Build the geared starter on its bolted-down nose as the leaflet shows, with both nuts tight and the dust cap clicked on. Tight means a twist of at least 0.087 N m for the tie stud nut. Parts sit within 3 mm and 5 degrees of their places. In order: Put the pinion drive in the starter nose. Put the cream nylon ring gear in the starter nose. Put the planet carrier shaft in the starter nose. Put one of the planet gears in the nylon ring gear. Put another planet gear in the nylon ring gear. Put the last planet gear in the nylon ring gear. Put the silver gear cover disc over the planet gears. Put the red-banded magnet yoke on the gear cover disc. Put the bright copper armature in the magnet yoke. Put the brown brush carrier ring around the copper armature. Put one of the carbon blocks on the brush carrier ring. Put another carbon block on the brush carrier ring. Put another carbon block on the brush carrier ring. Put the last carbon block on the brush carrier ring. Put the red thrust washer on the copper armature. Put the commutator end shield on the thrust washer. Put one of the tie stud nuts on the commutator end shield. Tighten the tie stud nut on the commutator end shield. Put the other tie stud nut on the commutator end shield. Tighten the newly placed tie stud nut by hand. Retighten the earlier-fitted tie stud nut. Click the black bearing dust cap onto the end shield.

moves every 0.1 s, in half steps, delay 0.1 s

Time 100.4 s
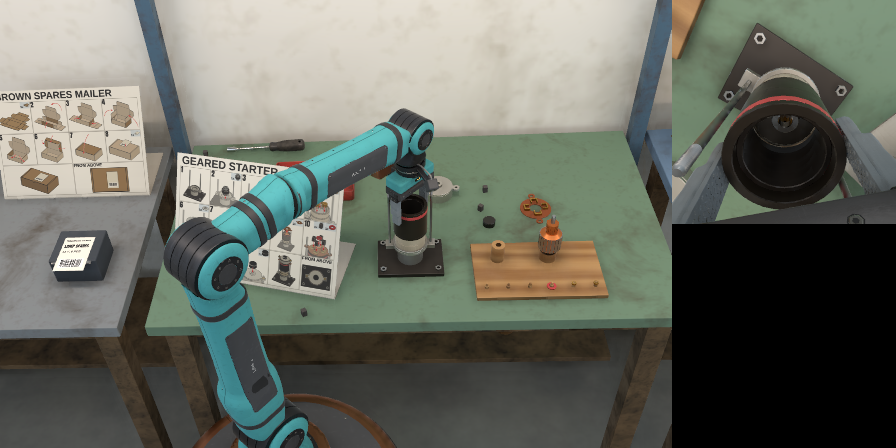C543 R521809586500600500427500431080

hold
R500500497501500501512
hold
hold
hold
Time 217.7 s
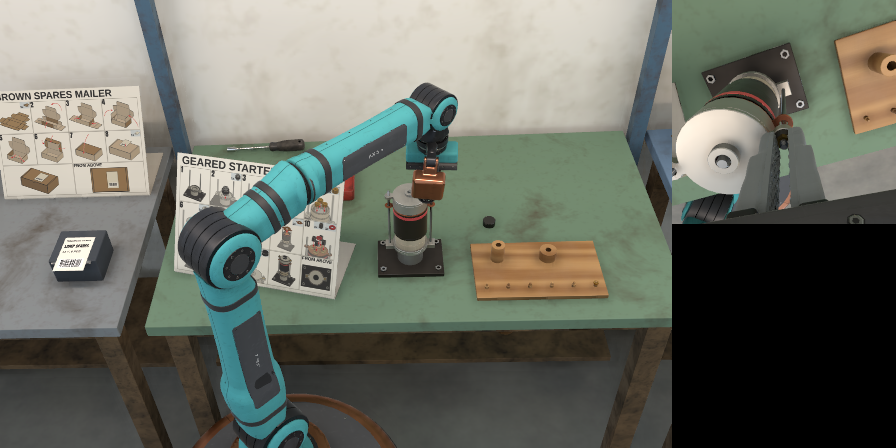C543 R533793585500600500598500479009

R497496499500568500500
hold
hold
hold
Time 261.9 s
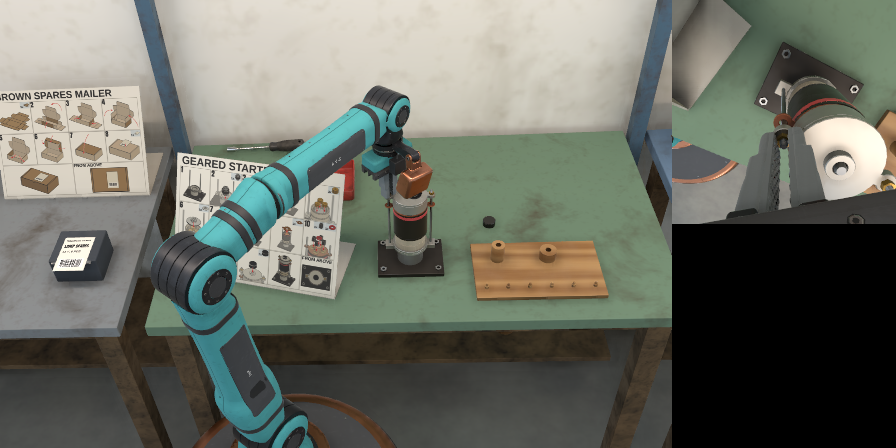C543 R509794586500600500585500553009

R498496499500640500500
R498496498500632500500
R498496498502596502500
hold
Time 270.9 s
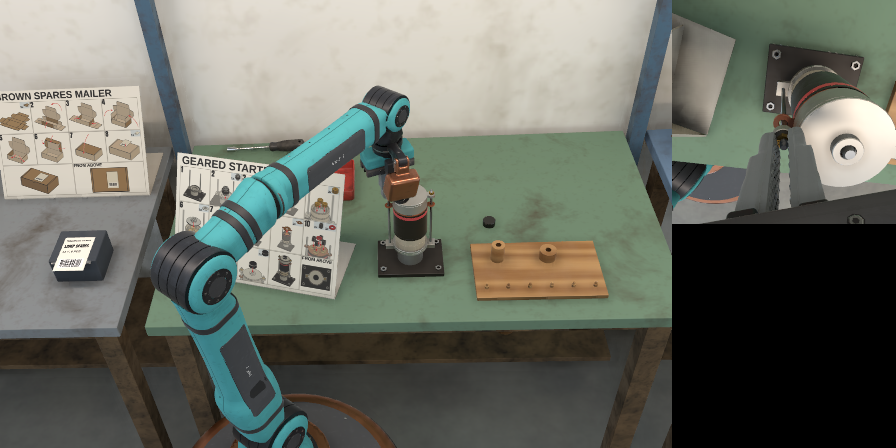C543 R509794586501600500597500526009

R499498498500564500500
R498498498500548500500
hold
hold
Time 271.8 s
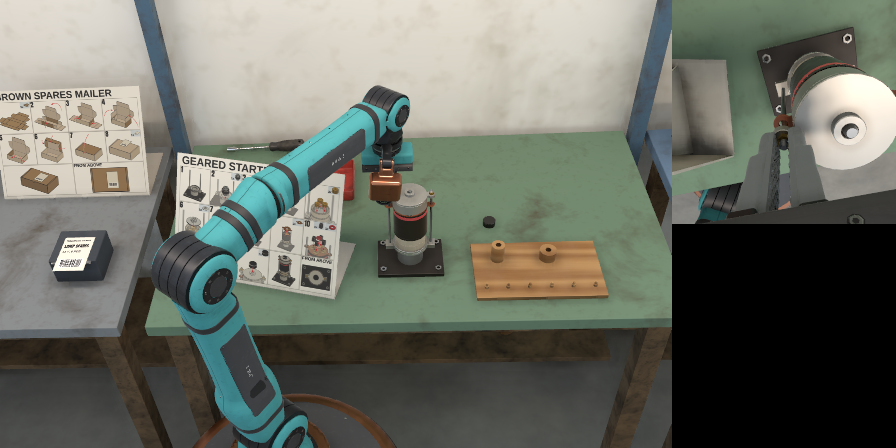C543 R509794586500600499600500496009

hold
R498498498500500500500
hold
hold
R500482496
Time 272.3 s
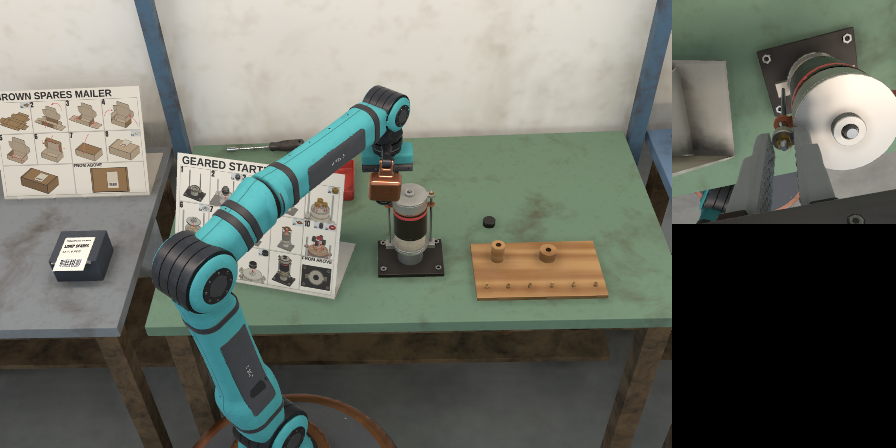C543 R509794586500600499600500496017

R500454496502496500500
R504434498502472500500
R512430498502432500500
R518442498500396500500
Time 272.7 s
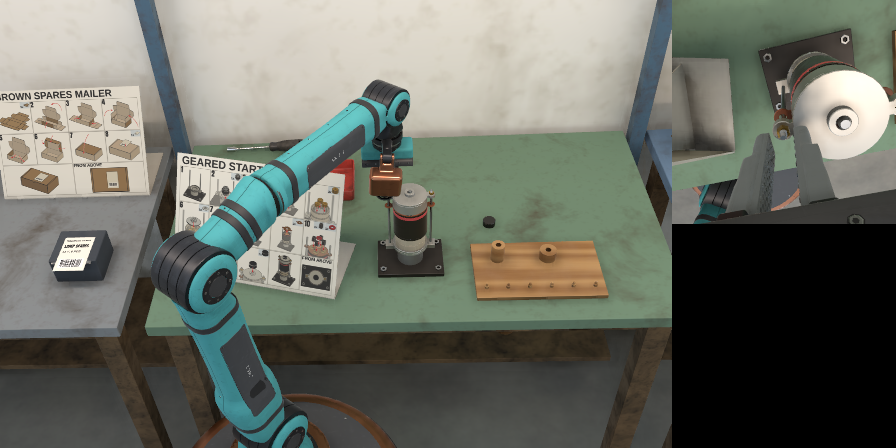C543 R509788586500600500600500500017

R522458498500374500500
R523470498500368500500
R524480496500364500500
R524482495500364500500
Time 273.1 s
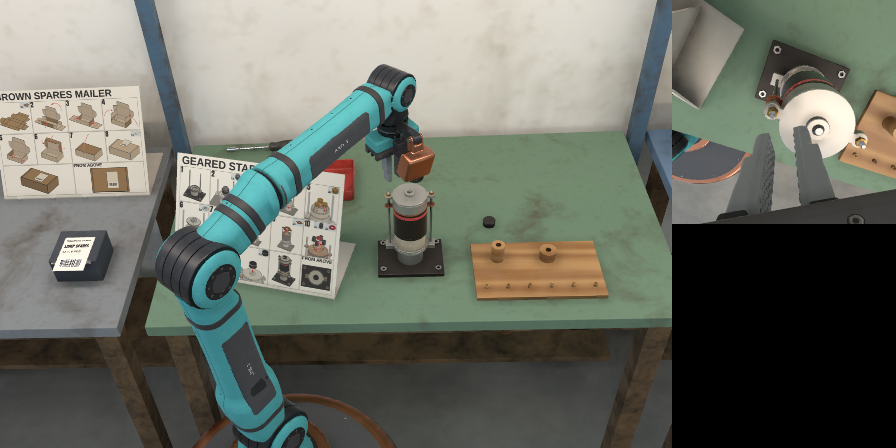C543 R512781586500600500580500560017

R523486496500364500500
R521488497502364499500
R523492498502364499500
R524492497502364500500
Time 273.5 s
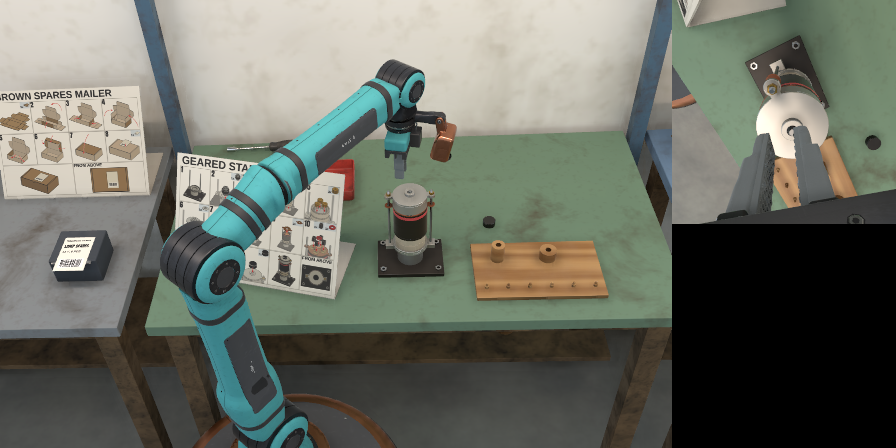C543 R517778586500600500505500600017

R524496495500364500500
R524496496500364500500
R524498496501364498500
R522498497501364498500
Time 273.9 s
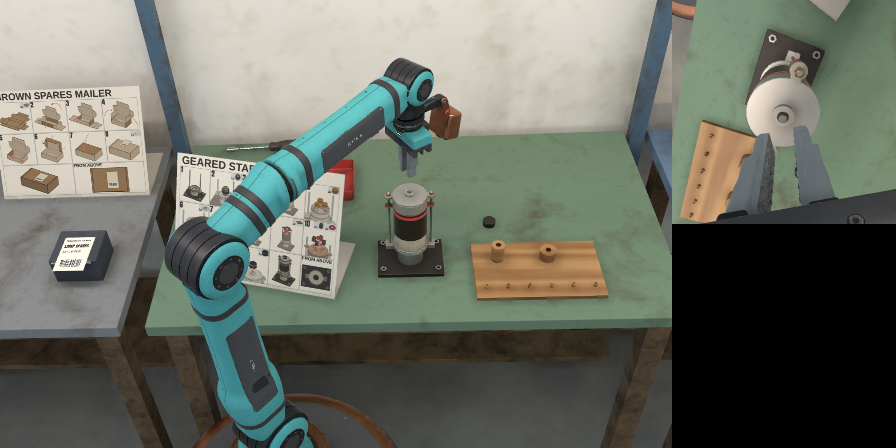C543 R521778585499600500440500580017

R523500495501364499500
R523502496500364500500
R525504498500364500500
R524508496500362500500
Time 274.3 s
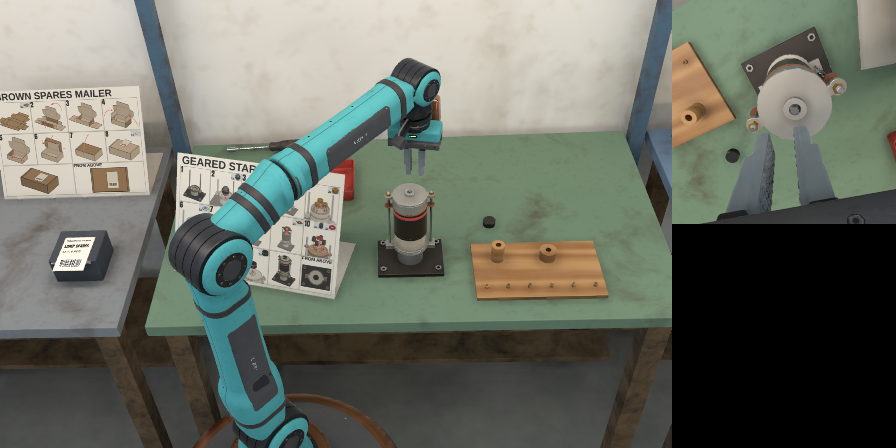C543 R525778585500600500400500505017

R524510497500362500500
R524512496500364500500
R524516496500364500500
R522528497500368500500
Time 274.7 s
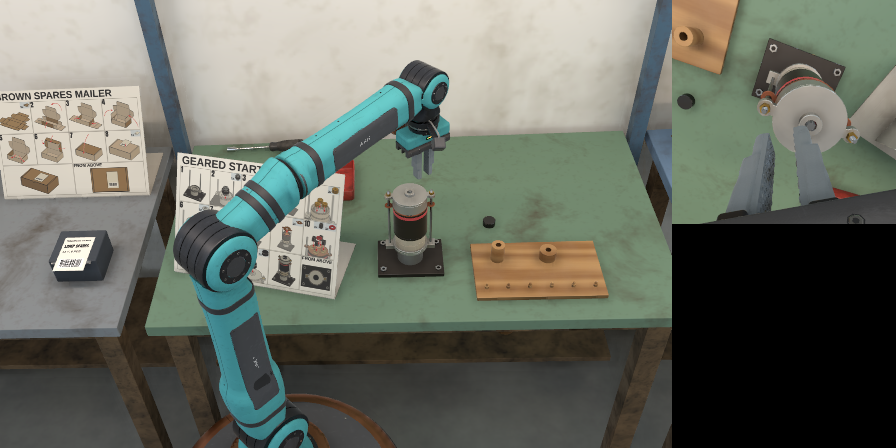C543 R529780585500600500426500433017

R521542497500372500500
R517556497498398501500
R510562498498436501500
R504554497
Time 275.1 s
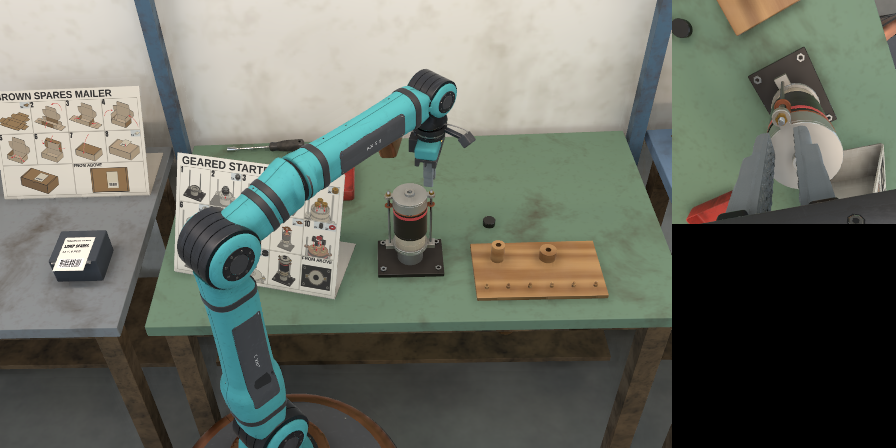C543 R533788585500600500485500401017

hold
hold
hold
R500500498
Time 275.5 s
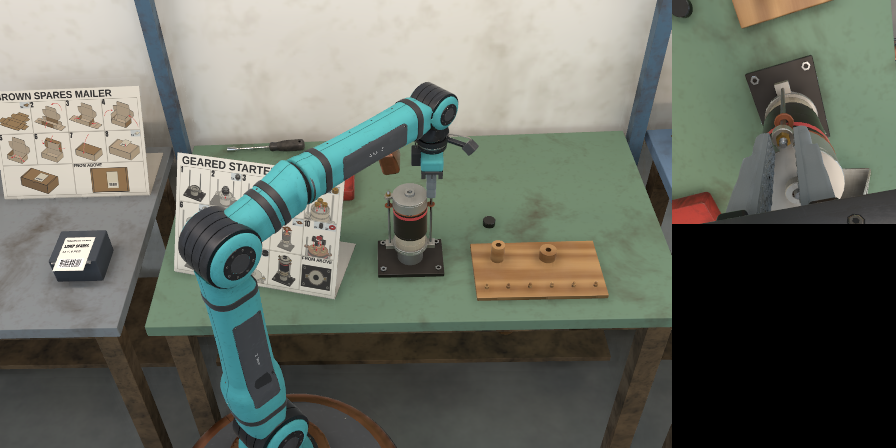C543 R533793585500600499492499400017

hold
hold
hold
R498496496502500500483
hold
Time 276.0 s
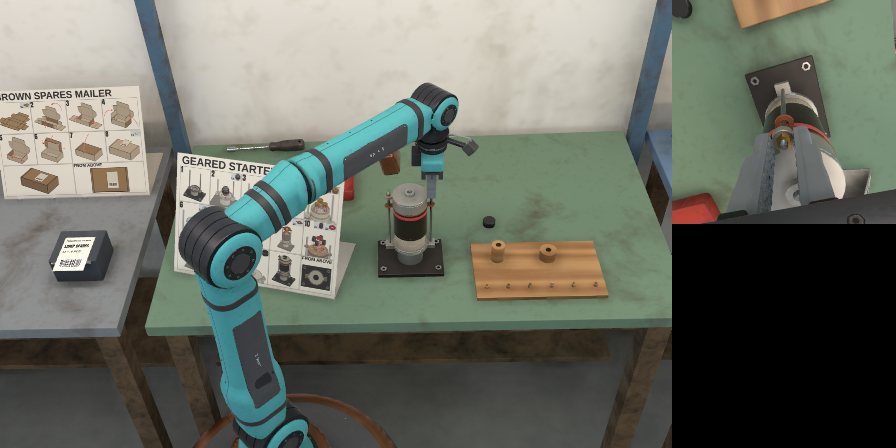C543 R533794585500600499492499400017

hold
hold
R498498498500522500500
R498498498500562500500
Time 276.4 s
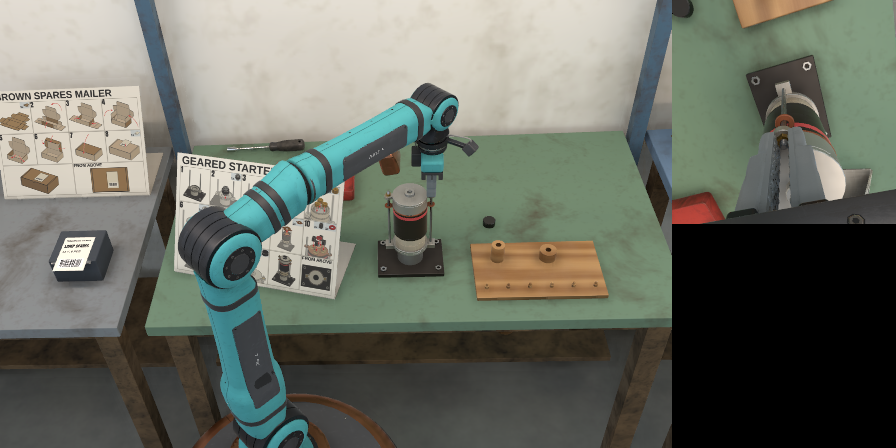C543 R533794585500600500492500400009

R498498498500600500500
R499498496500620500500
R499498496500628500500
R498496497500628500500
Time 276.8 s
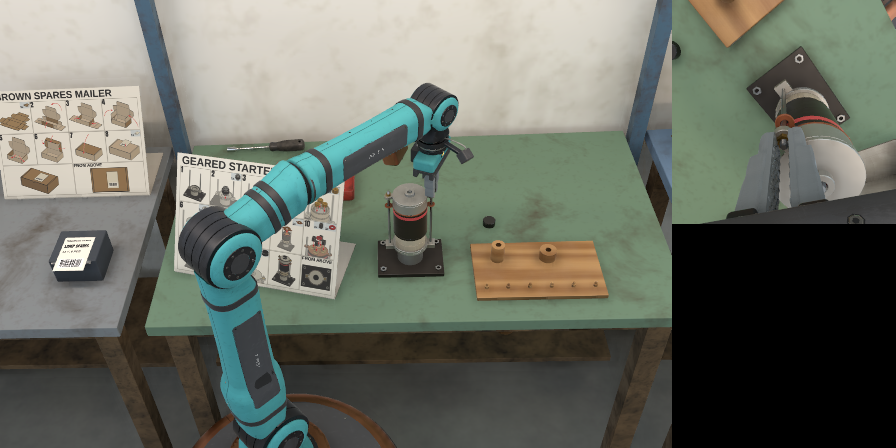C543 R533794585500600500449500414009

R497496497500630500500
R498496496500630500500
R497496496500630500500
R497496497500630500500
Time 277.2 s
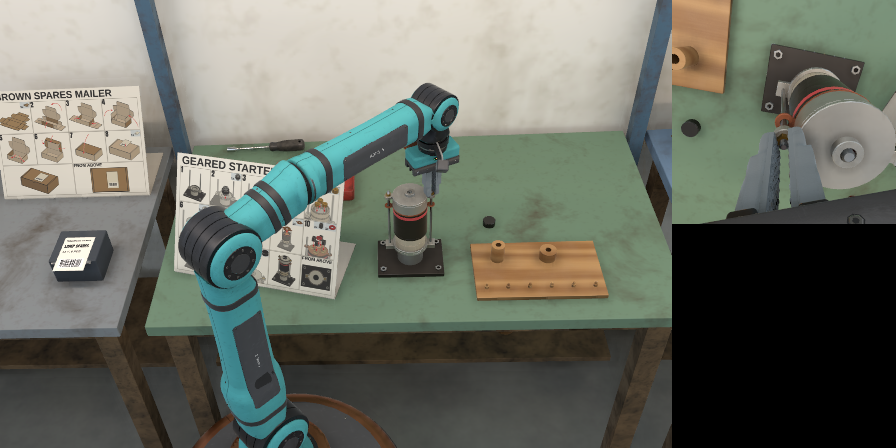C543 R533794585499600500404499471009

R498496496500622500500
R498496496500608500500
R497496497500594500500
R497496497500586500500
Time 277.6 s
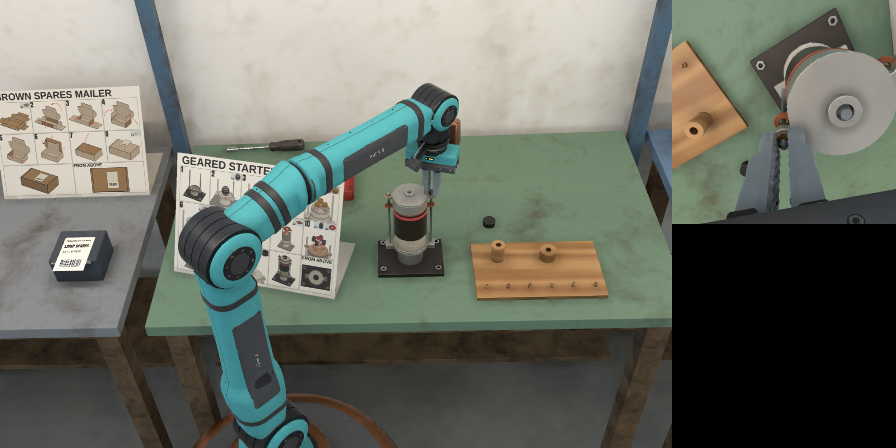C543 R533794585500600500408499540009

R498496497500574500500
R498496497500558500500
R497496497500542500500
R497496497500532500500
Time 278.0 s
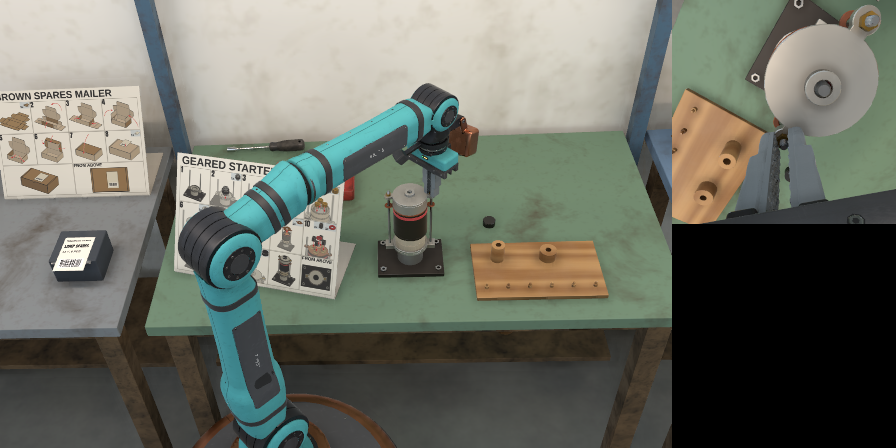C543 R534794585500600500436500577009

R497496498500528500500
R497496498500528500500
R497496498500538500500
R497496498500554500500
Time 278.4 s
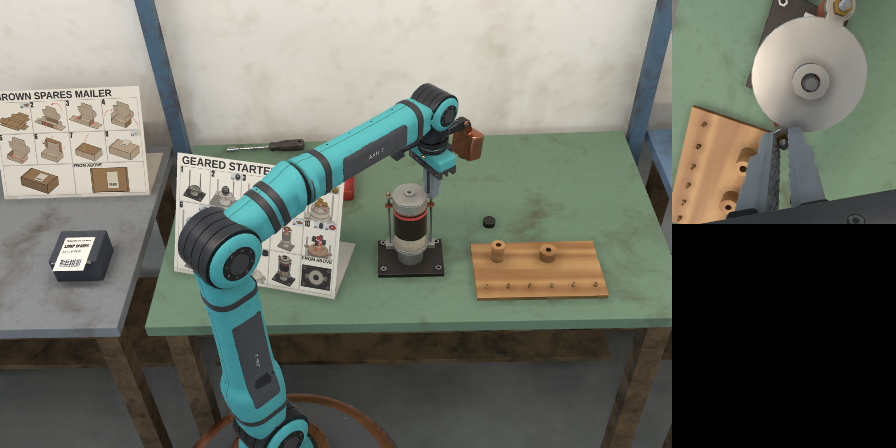C543 R534794585500600500450500587009

R497496496500560500500
R497496497502552501500
R497496497501540503500
R497496497500532502500
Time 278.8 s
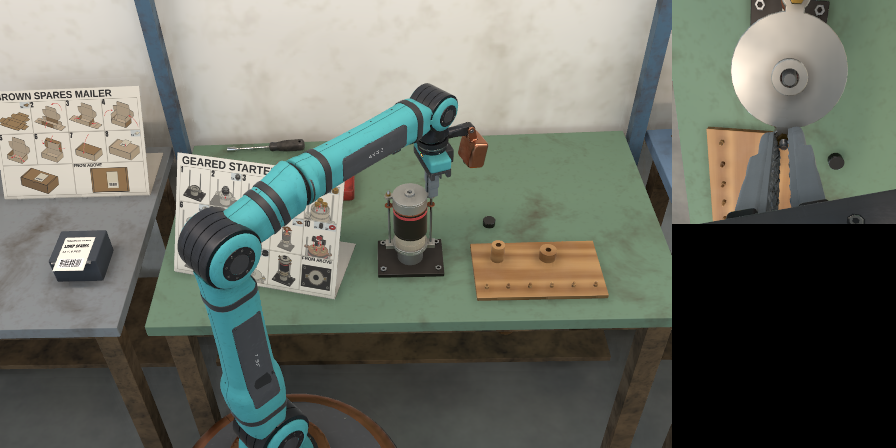C543 R534794585500600500476500597009

R496496497500528502500
R496496497500528500500
R498498498500496500500
hold
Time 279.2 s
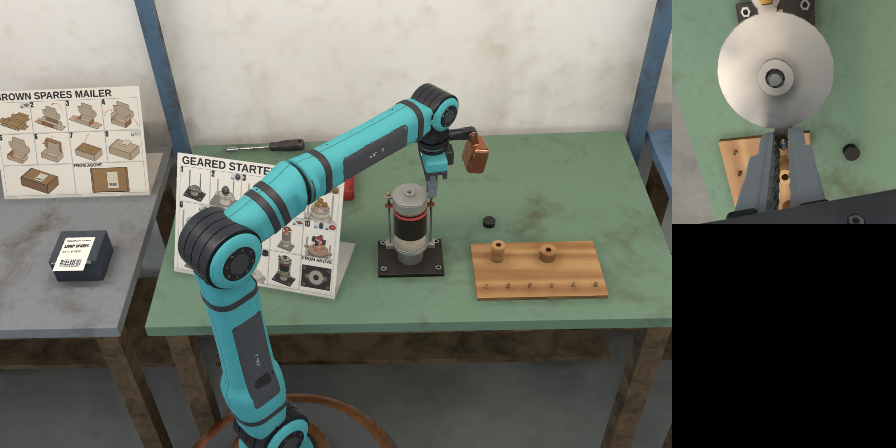C543 R534794585500600500493500600009

hold
hold
hold
R498498498500522500500
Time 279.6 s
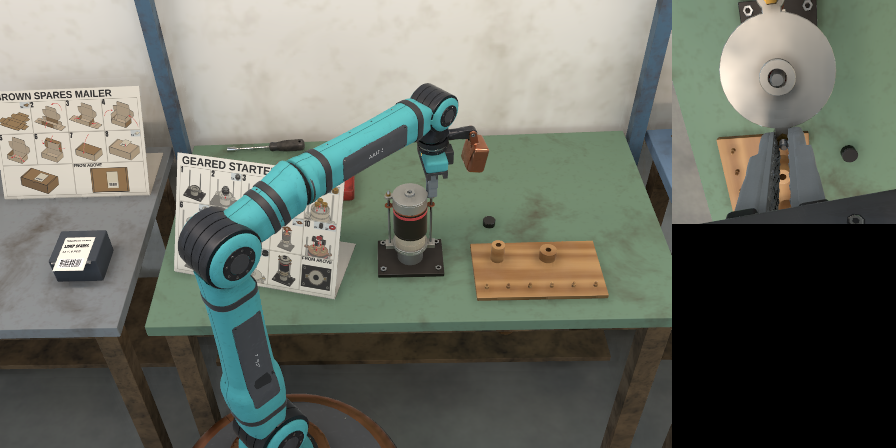C543 R534794585500600500488500599009

R498498498500544500500
R498498498500562500500
R498498498502564500500
R498498498500548500500
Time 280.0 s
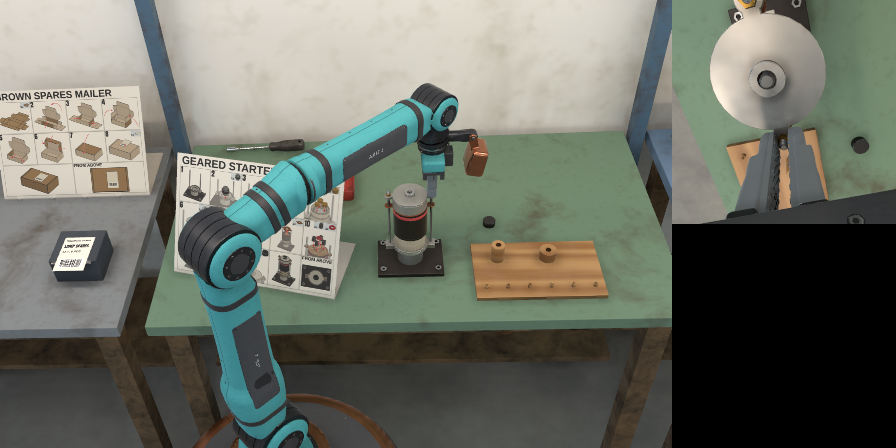C543 R534794585500600500507500600009

hold
hold
hold
hold
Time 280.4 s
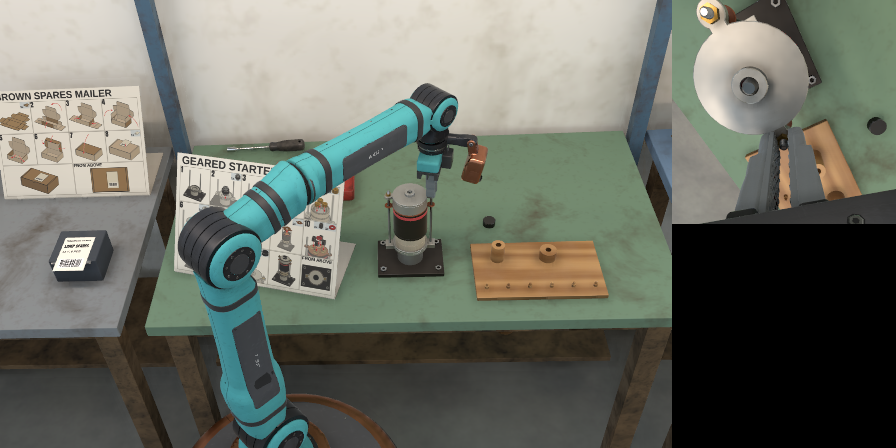C543 R534794585500600500527500596009

hold
R499498498502520499500
R499498498502538499500
R499498498502554499500
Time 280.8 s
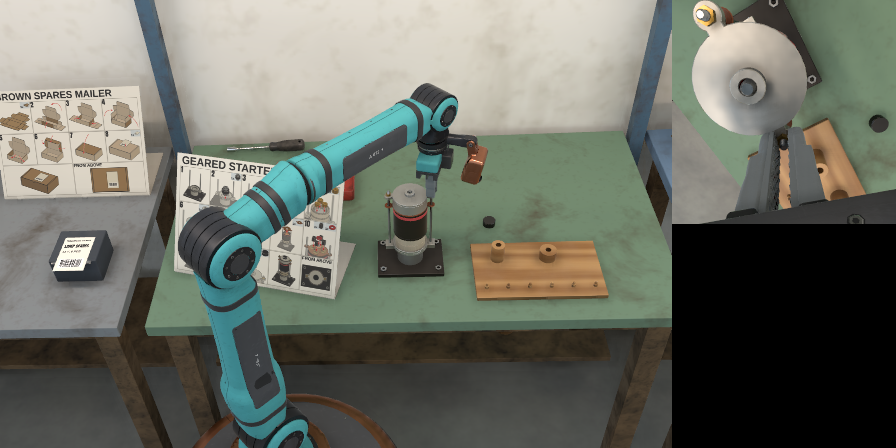C543 R534794585500600500532500595009

R499498498500556500500
R499498498500542500500
hold
hold
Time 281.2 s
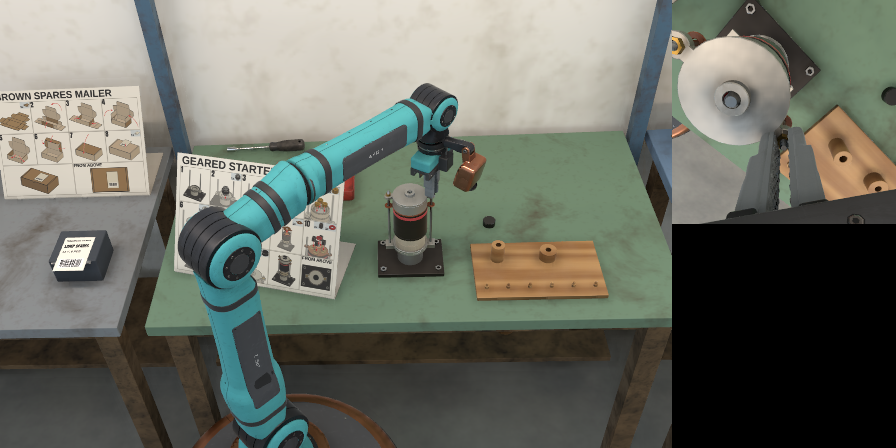C543 R534794585500600500558500582009

hold
hold
R499498498500518500500
R499498498502534499500
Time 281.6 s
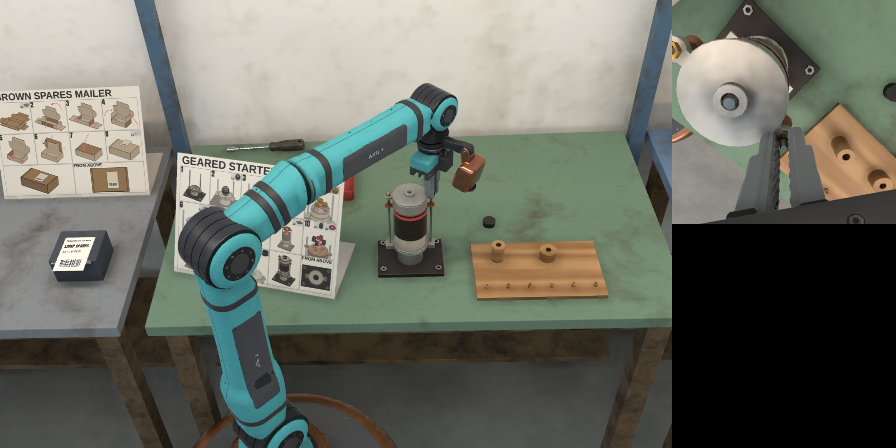C543 R534794585500600500560500580009

R499498498502548499500
R499498498503550500500
R499498499501536501500
R500498497500520500500
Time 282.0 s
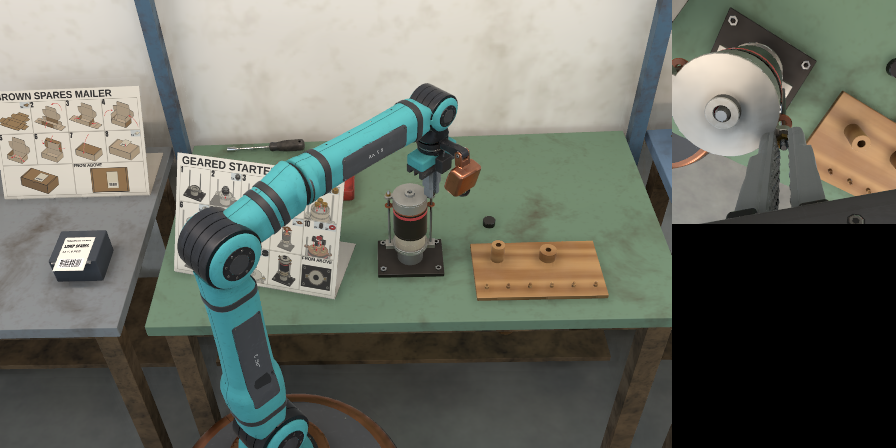C543 R534794585500600500578500563009

hold
R500498497500504500500
hold
hold
R500498497500502500515
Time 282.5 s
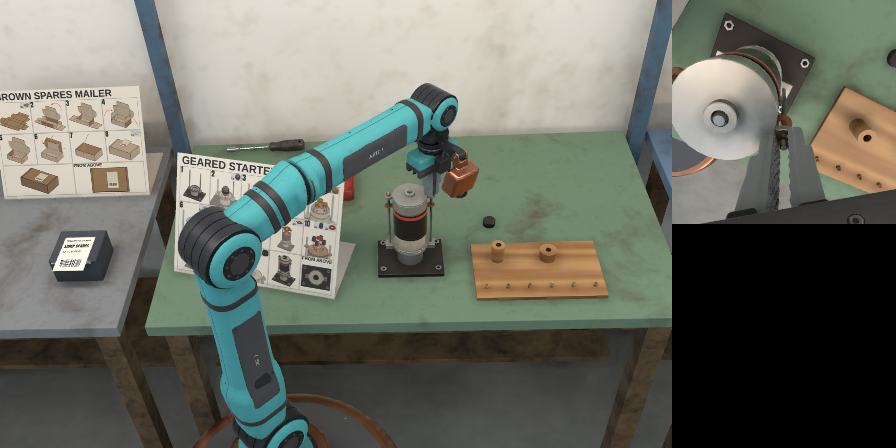C543 R534794585500600500580500560009

hold
hold
hold
hold
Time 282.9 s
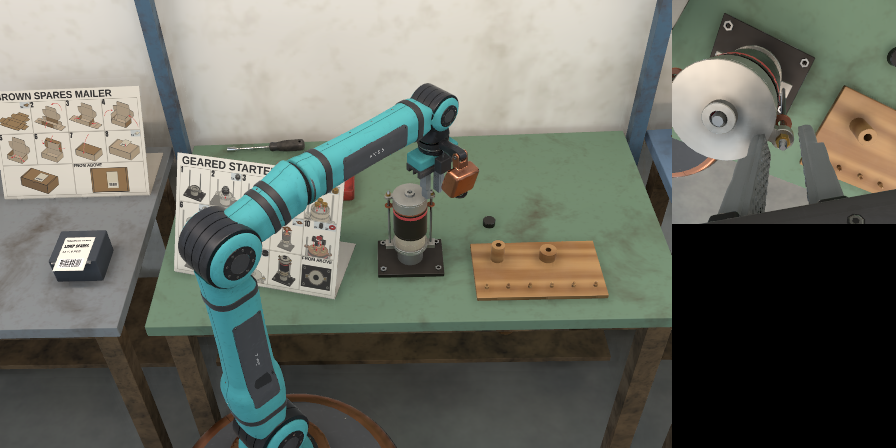C543 R534794585500600500580500559024

R498496499
R498484499
R498464499
R506452502
R517454510
R540476527502498501500
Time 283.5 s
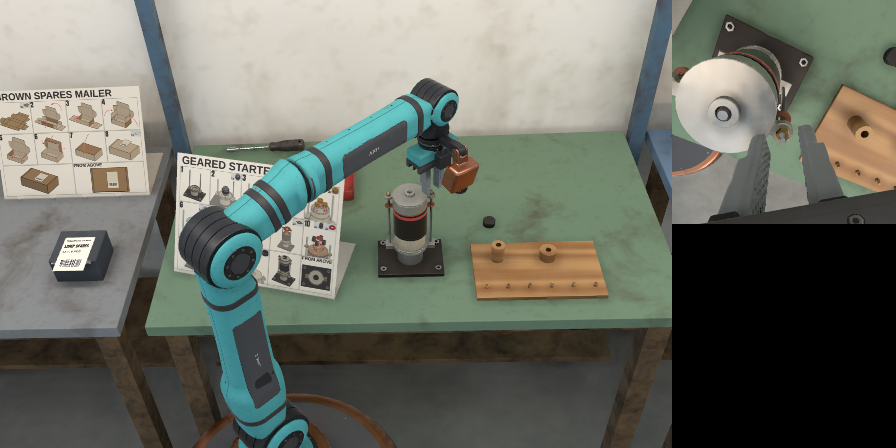C543 R534789585500600500580500559024

R564502545
R582526558
R590546563500498500500
R592558564
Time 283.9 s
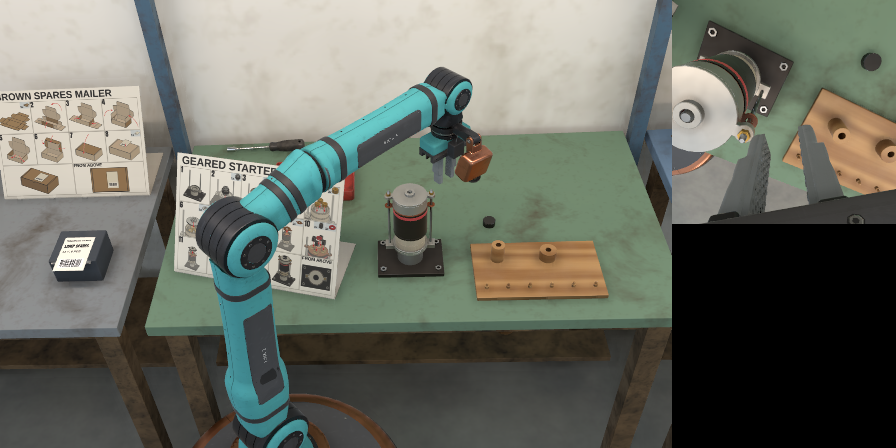C543 R543788592500600500580500560024

R589568562501496498500
R584576559
R579584555
R573592552
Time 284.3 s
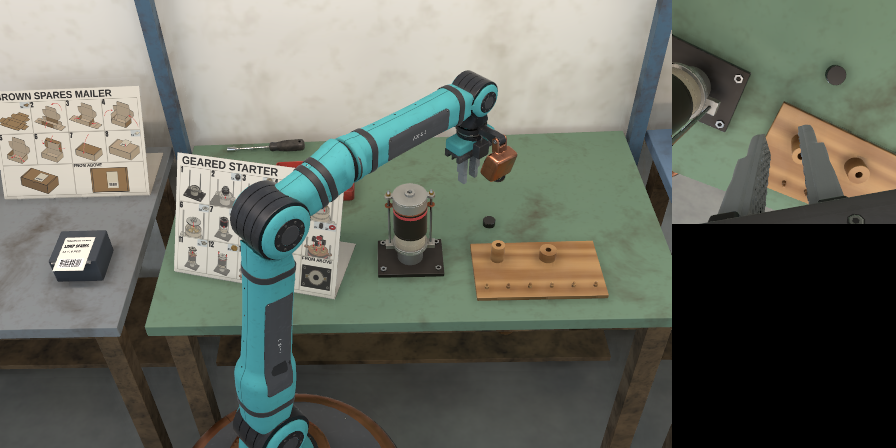C543 R558799603500600500579500561024

R565600546501498498500
R556606539
R543610529
R529604518
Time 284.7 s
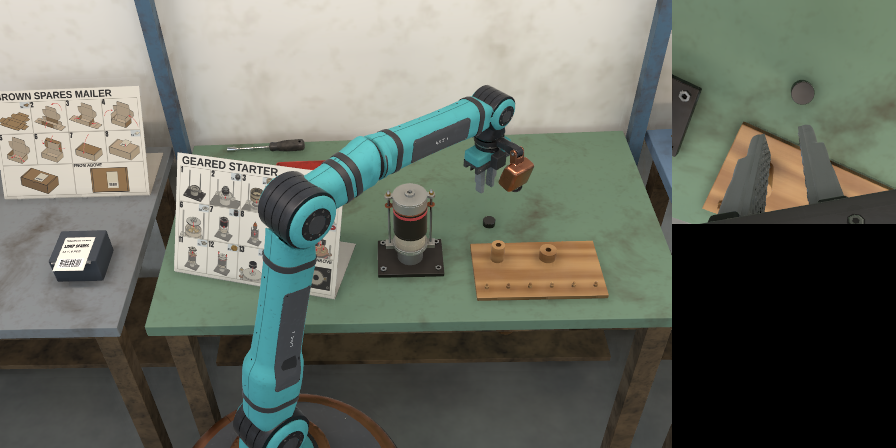C543 R570818612500600500578500562024

R515590510
R506562502
R503532500
R501512498
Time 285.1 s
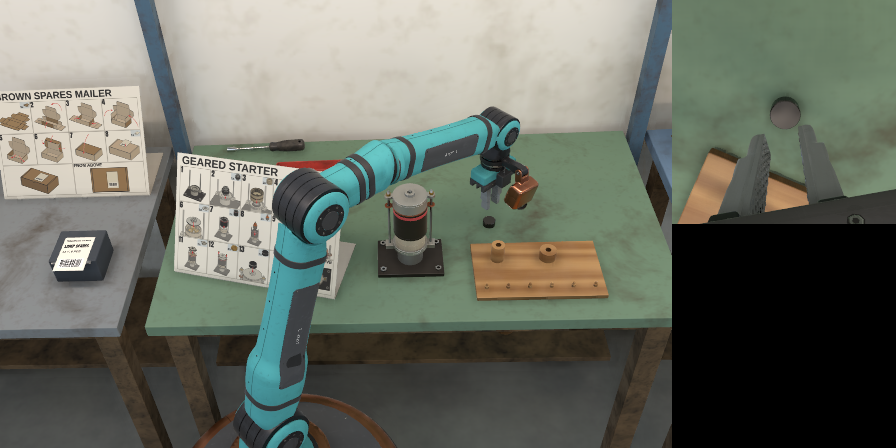C543 R573833614500600500578500562024

hold
hold
hold
R498508499500500500526
R498518499
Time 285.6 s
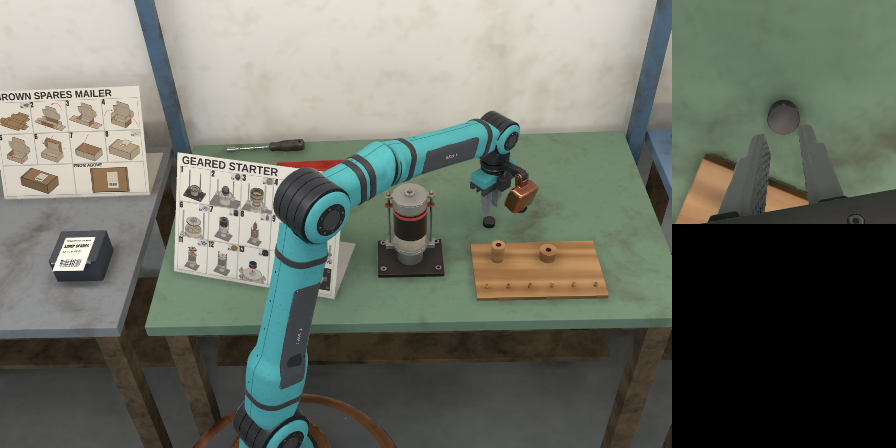C543 R574834614500600500578500562024

R498528499
R500530497
R498530496
R498532496
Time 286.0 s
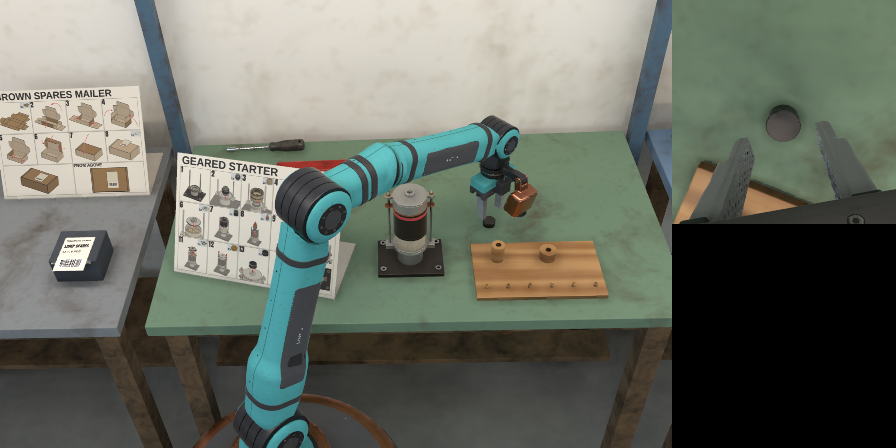C543 R574838614500600500578500562050

R498538496
R500542497
R498532499
hold
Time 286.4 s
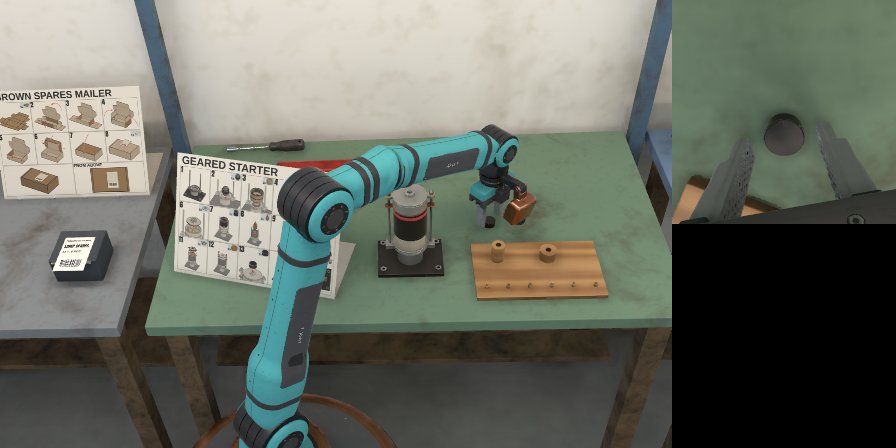C543 R573844614500600500578500562050

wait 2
R500498497
hold
R500498497500500500460
R500496497500500500460
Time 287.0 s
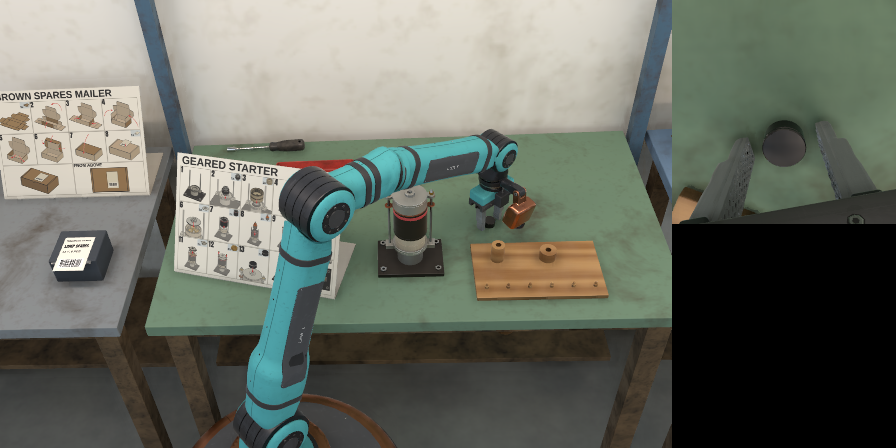C543 R573847614500600500578500562050

R498496499500500500460
R498496499500500500490
R498498499500500500490
R500498497500500500490
R500482497
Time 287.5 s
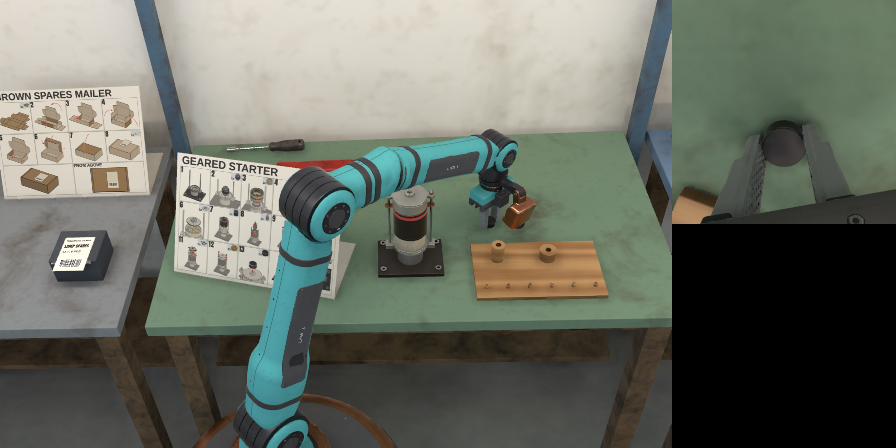C543 R573847614500600500578500562030

R498454496
R494420495
R488390493
R479374488
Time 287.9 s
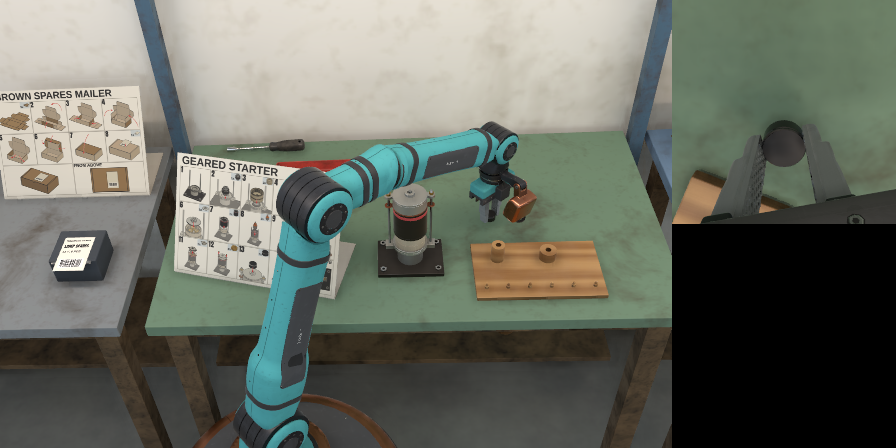C543 R573837613500600500578500562030

R471368482
R459372475500498500500
R447376471
R436382464500496500500
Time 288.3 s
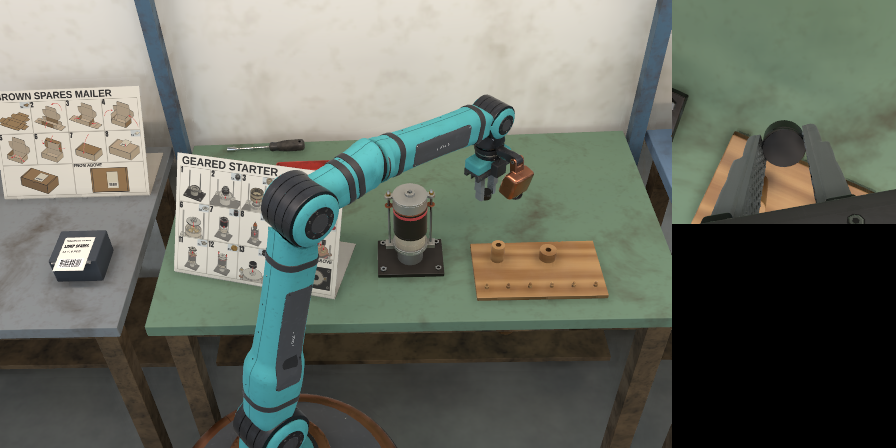C543 R568818611500600500578500563030

R427388460
R418396454499496502500
R411406450499496502500
R404416447500494500500
